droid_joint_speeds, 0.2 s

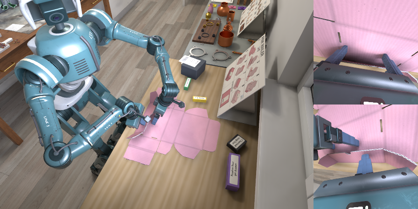R joints 57 42 -74 117 65 -73 68, 399 -75 41, 14 34 -93, 7 -94 -33, 0. L joints 74 10 -91 68 94 -91 59, 442 17 17, -33 0 -94, 1 -100 0, 103. Torso joints 330. Base. Camera 736 -616 862, -29 61 -74, 93 37 -5

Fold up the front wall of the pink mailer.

[-0.02, -0.03, -0.01, -0.14, 0.07, 0.07, -0.20, 1.00, 0.00, 0.00, 0.00, -0.02, 0.00, 0.00, -0.01, 0.05, 0.000, 0.000, 0.000, 0.00]
